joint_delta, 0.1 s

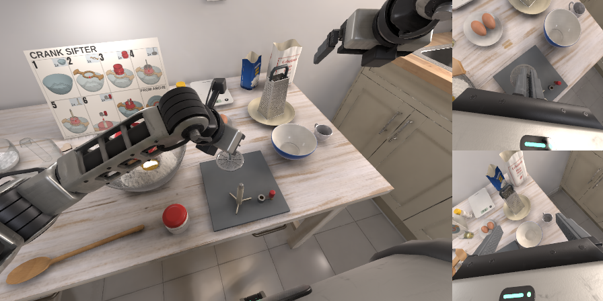R joints -22 99 39 131 -115 80 70, 433 -376 342, 65 -27 -71, -38 -93 0, 110. L joints 57 9 -69 105 -139 80 32, 421 -117 172, 37 -46 -81, -78 -63 0, 7. Torso joints 470. Base. Head -16 50. Camera 114 -21 519, 62 -17 -76, -27 -96 0

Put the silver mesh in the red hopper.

L524554547545538549517493 B500500500
